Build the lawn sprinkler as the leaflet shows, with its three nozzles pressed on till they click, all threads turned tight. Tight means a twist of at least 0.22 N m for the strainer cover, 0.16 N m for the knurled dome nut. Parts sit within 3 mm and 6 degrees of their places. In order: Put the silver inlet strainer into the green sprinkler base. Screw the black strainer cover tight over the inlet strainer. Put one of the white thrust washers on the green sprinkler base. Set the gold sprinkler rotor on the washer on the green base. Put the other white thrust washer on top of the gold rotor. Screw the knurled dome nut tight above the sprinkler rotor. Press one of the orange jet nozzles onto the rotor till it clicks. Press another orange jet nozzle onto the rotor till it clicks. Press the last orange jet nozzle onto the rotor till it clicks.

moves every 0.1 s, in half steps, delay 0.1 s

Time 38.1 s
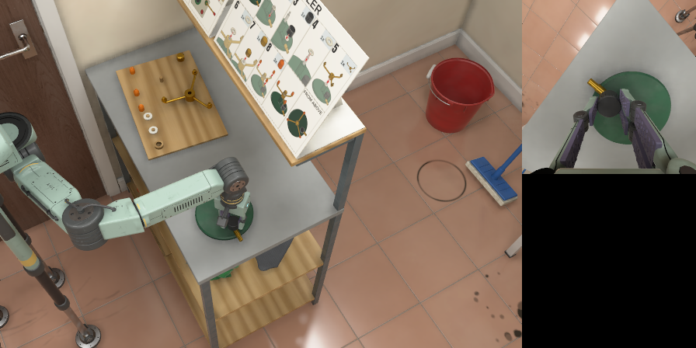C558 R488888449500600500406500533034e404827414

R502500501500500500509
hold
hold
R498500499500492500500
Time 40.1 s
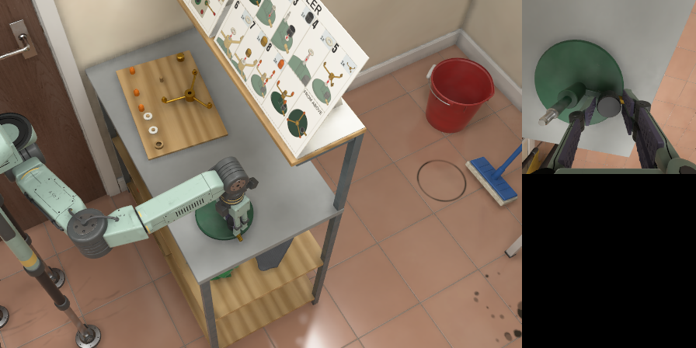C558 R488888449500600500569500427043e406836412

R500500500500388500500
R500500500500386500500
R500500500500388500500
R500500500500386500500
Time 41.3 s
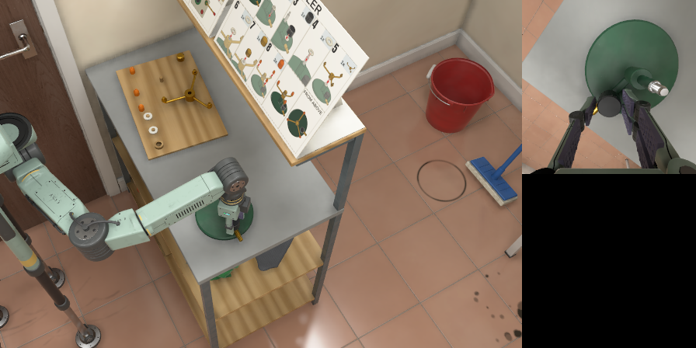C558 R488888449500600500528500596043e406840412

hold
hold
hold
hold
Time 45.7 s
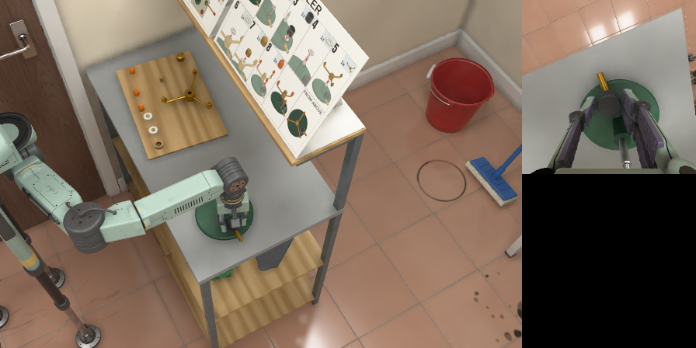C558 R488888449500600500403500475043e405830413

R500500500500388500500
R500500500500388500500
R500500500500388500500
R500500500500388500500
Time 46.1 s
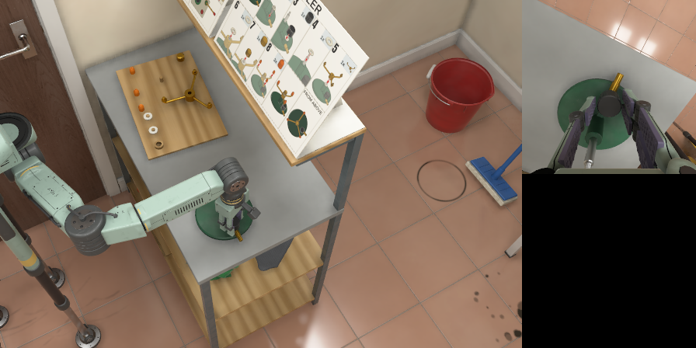C558 R488888449500600500450500413043e405832412

R500500500500388500500
R500502500500388500500
R500500500500388500500
R500500500498388499500
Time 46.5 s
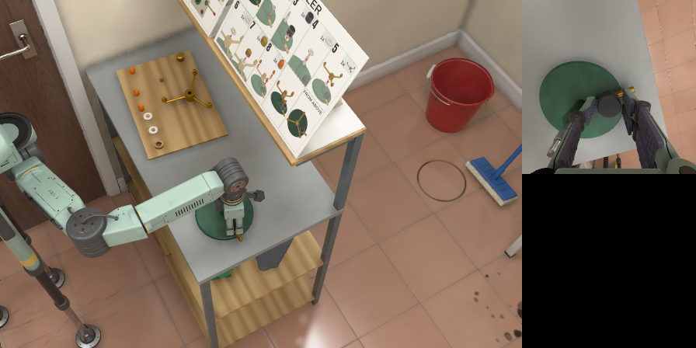C558 R488888449500600500516500401043e405835412

R500500500498390499500
R498500499500388500500
R500500500500386500500
R500500500500388500500
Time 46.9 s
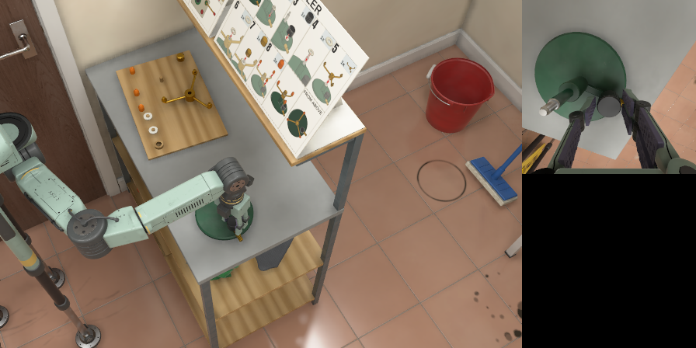C558 R488888449500600500582500442043e406836412

R500500500500388500500
R500500500500386500500
R500500500500386500500
R500500500498386499500
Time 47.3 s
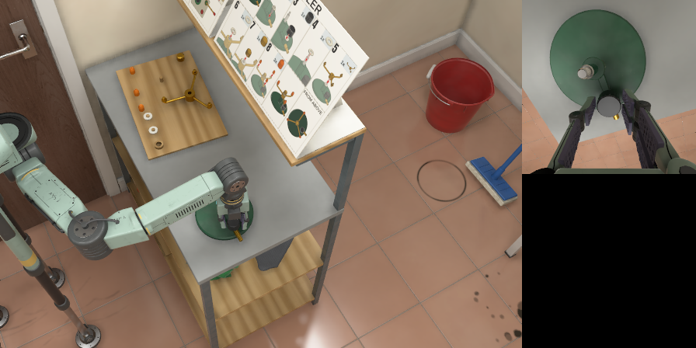C558 R488888449500600500598500518043e406838412

R500500500498388499500
R500500500500390500500
R500500500499394502500
R500500500499430502500
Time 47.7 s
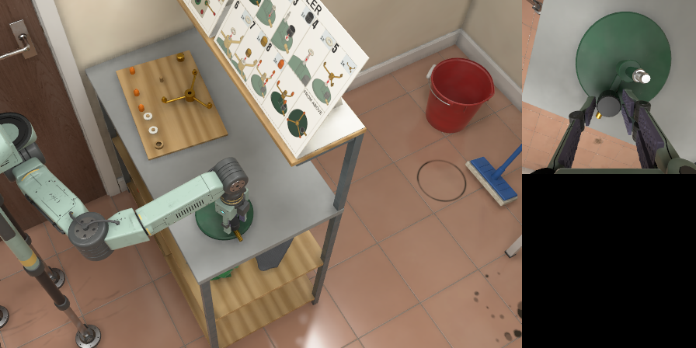C558 R488888449500600500548500588043e406839412

R500500500
hold
R500500500501500498480
hold
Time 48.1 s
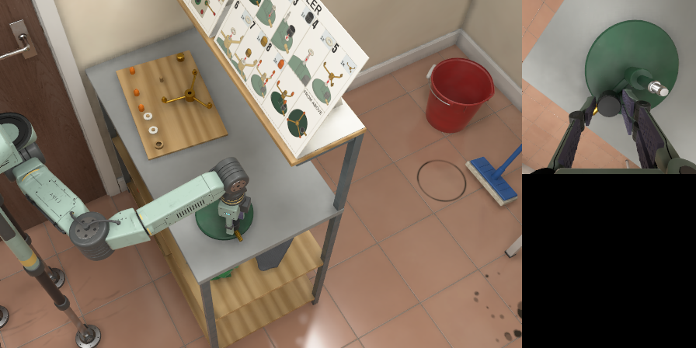C558 R488888449500600500529500596043e406839412

hold
hold
hold
hold
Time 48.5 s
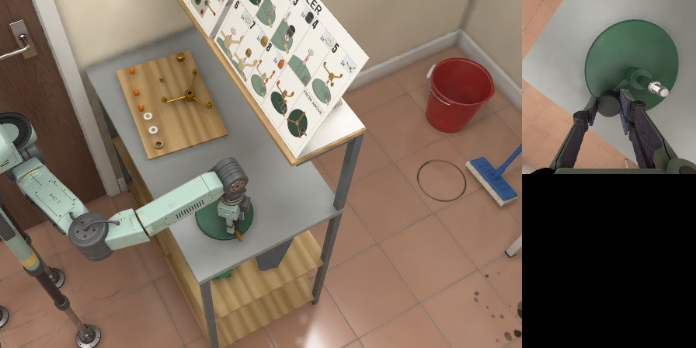C558 R488888449500600500528500596034e406839412

R500500500499508502500e503504503
R500500500499542502500e503504503
R500500500500578500500
R500500500500598500500
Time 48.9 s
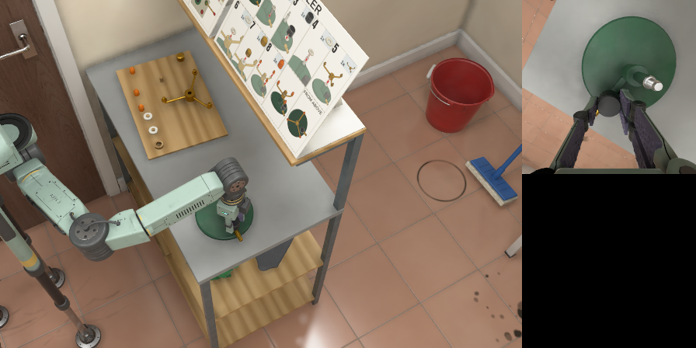C558 R488888449500600500546500589034e406840412

R500500500500602500500
R500500500500602500500
R500500500500604500500
R500500500500602500500
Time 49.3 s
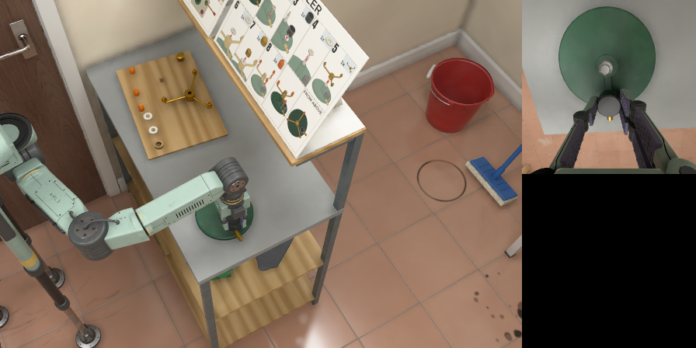C558 R488888449500600500590500544034e406839412

R500502500500604500500
R500502500500602500500
R500502500500604500500
R500502500500606500500
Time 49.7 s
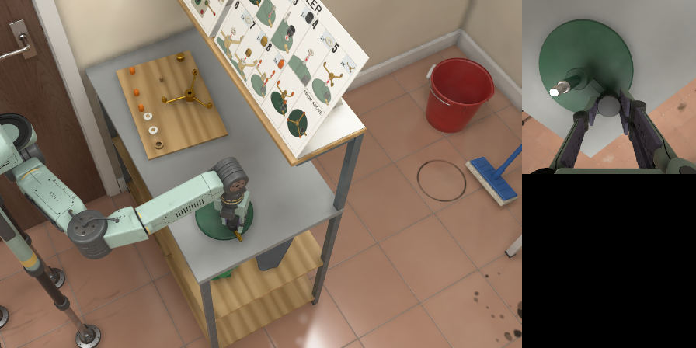C558 R488888449500600500594500465034e406837412

R500502500500604500500e502498501
R500500500500604500500
R500502500500604500500
R500502500500608500500
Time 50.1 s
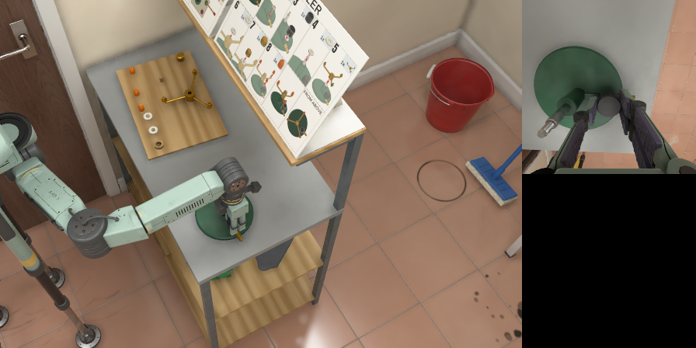C558 R488888449500600500546500411034e406836412

R500504500500612500500
R500504500501616498500
R502506501501616498500
R502508501500618500500
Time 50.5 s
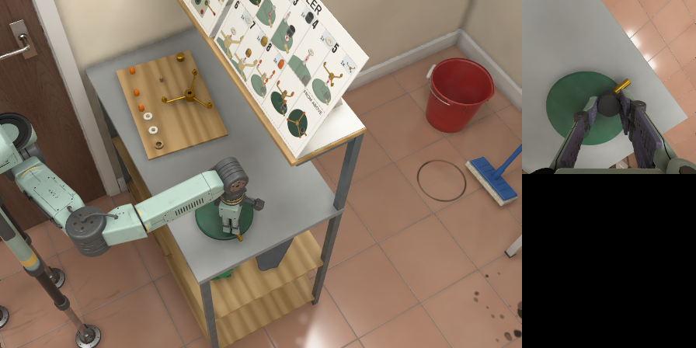C558 R488888449500600500479500402034e405834412

R502508501500618500500
R502510501500618500500
R500512500500614500500e498498499
R500512500500602500500
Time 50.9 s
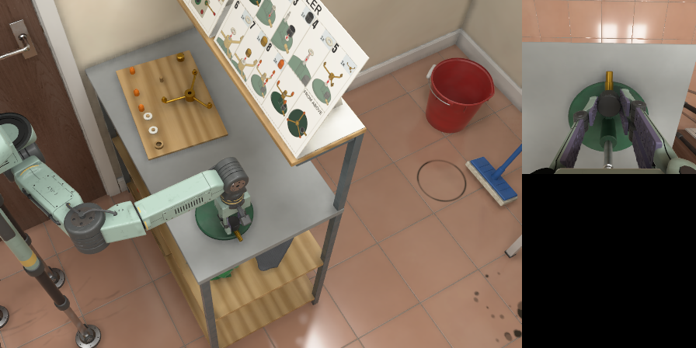C558 R488888449500600500409500458034e405831413

R500512500500588500500
R500512500500566500500
R500510500500548500500
R500510500501534498500
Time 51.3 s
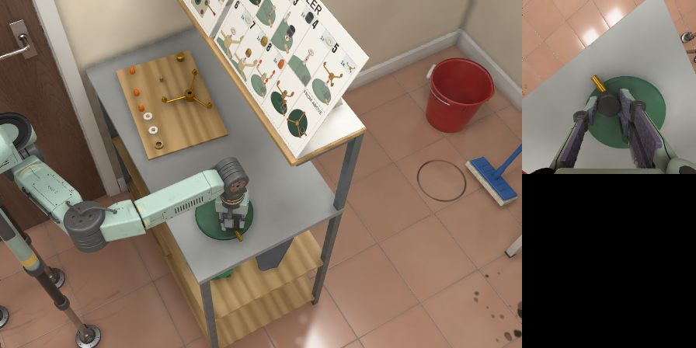C558 R488888449500600500401500510034e405829413

R500510500501524498500
R500510500500516500500
R500510500500512500500
R500510500500508500500
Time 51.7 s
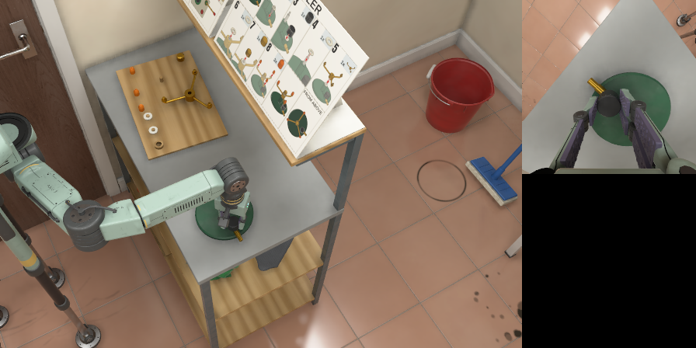C558 R488888449500600500405500530034e405829413

hold
R500510500500502500500
hold
hold
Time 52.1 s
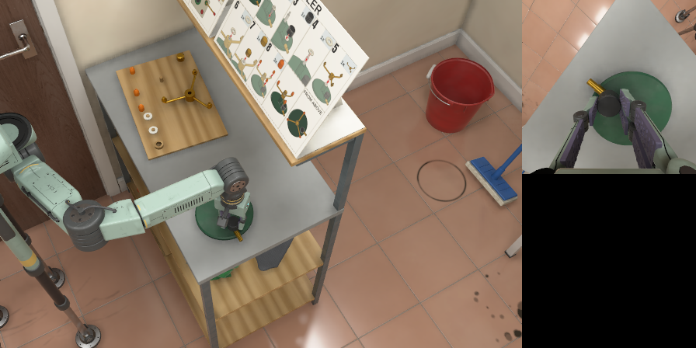C558 R488888449500600500406500533034e405828414

R500510500500514500500
R500510500500530500500
R500510500500532500500
R500510500500524500500
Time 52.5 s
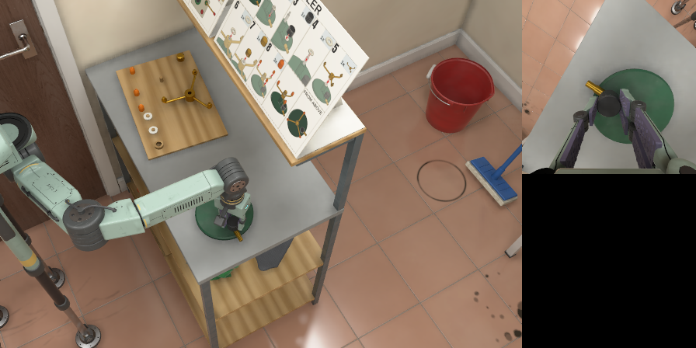C558 R488888449500600500410500543034e405828414

R500510500500516500500
R500510500500512500500
R500510500500510500500
R500510500500508500500
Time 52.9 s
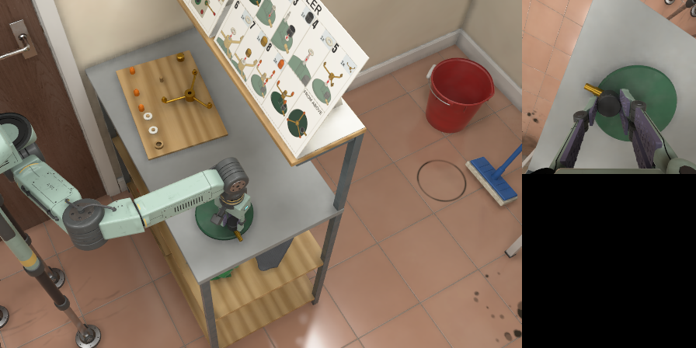C558 R488888449500600500416500555034e405827414

hold
R500510500500504500500
hold
hold
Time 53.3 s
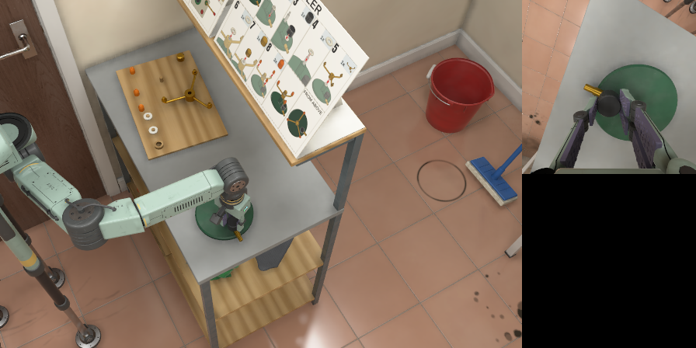C558 R488888449500600500418500557034e405827414

R500506500
R500502500500500500512
R500500500
hold
hold
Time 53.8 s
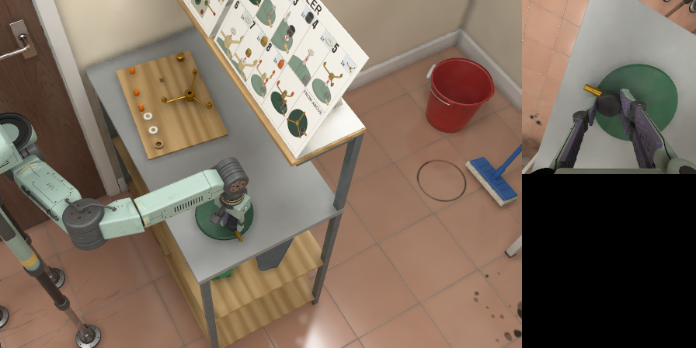C558 R488888449500600500418500558037e405827414

hold
hold
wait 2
R500478500501498498500
R499452502502490496496
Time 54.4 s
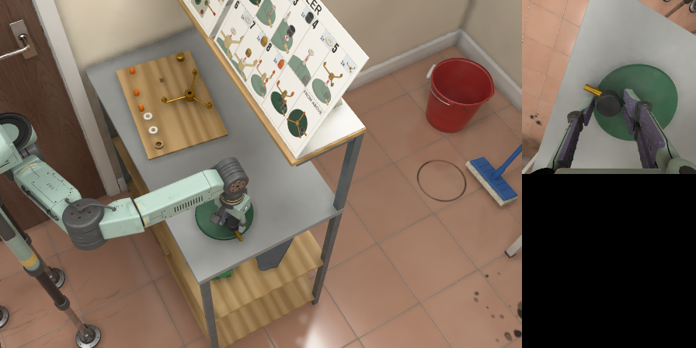C558 R488888449500600500418500557046e405827414

R492422508500458489500
R482414516497424481500
R467424531493406475500
R455442541490400474500e447490461
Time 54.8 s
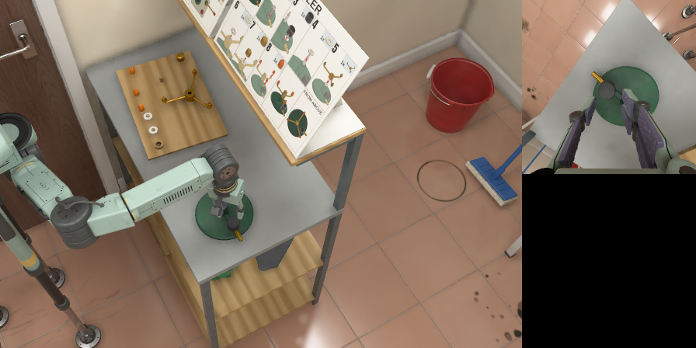C558 R485873451509600501403509525042e400822412

R451468546486400476500
R451484546482402477500
R450494548477402477500
R451498546475404478500
